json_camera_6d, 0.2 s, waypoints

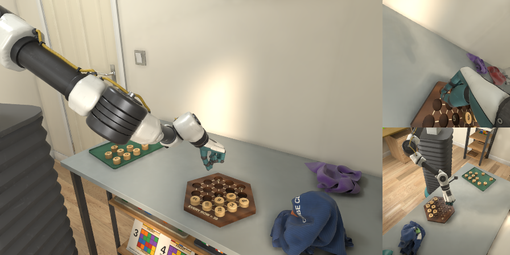R 71 144 939, 0 91 40, 85 -22 48, 0, tips 14 38 125, 18 50 125, 6 44 72, -10 40 64, -22 40 58. Base. Camera 1359, -1 -92 -40
{"arm": {"position": [0.071, 0.144, 0.939], "rotation": [-0.531, -0.341, 0.776, 0.847, -0.219, 0.484], "gripper": 0.000, "thumb": [0.014, 0.038, 0.125], "index": [0.018, 0.050, 0.125], "middle": [0.006, 0.044, 0.072], "ring": [-0.010, 0.040, 0.064], "little": [-0.022, 0.040, 0.058]}, "base": [0.000, 0.000, 0.000]}

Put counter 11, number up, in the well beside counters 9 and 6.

{"arm": {"position": [0.070, 0.140, 0.943], "rotation": [-0.527, -0.346, 0.776, 0.850, -0.219, 0.480], "gripper": 0.000, "thumb": [0.014, 0.038, 0.124], "index": [0.017, 0.055, 0.126], "middle": [0.006, 0.044, 0.072], "ring": [-0.010, 0.040, 0.064], "little": [-0.021, 0.040, 0.058]}, "base": [0.000, 0.000, 0.000]}
